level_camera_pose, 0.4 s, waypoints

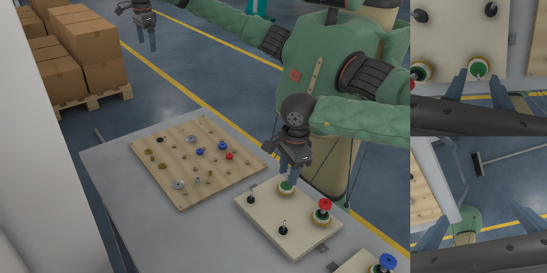R -238 406 1178, 0 100 0, -51 0 86, 110. L 211 592 622, 0 100 0, -27 0 96, 41. Camera 1497, -2 59 81, 100 3 0
R440601544500600500449500586110 L553648406500600500473500596041

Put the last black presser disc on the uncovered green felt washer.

R441601544500600500448500586110 L538643416500600500467500594034
